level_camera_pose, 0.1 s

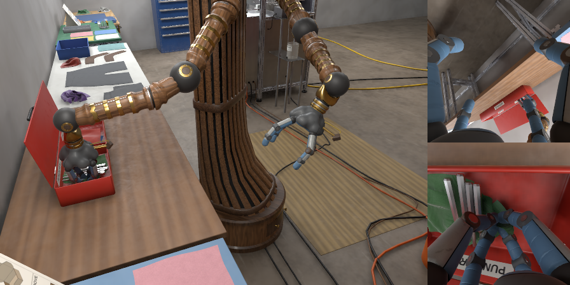R -509 718 974, -7 98 20, -43 15 -89, 2, tips 0 -11 179, 11 -2 179, -3 11 178, -9 -1 178. L 233 608 959, -57 81 -15, 28 2 -96, 160, tips 0 89 179, 90 0 179, 0 -90 179, -90 0 179. Base. Camera 1599, -2 51 86, 100 3 0
R373679493493598520457515411002t500500500i500500500m500500500r500500500 L558652490443581485528502404160t500500500i500500500m500500500r500500500 B500500500

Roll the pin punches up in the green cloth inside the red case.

R373679491497600509458507410000t500524484i468503477m504469478r531501477 L558652490443581485528502404159i501500499m500501500r500500499
